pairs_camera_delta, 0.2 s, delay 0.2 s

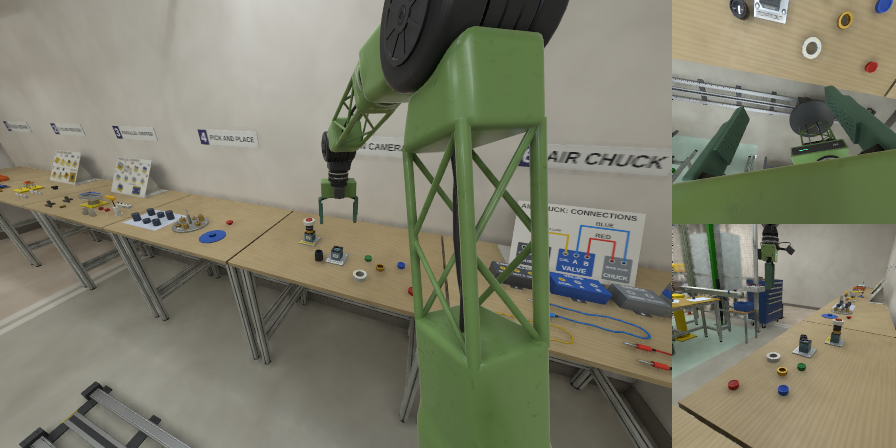R 7 -17 778, 0 89 46, 100 -4 7, 104. Base. Camera 639, 0 -89 -46

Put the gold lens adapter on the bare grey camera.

position x=+42 y=+31 z=+38 rotation rx=+0.0 ry=-19.2 rz=-10.0 grip=-49 | base forward=+0 left=+0 turn_left=+0.0
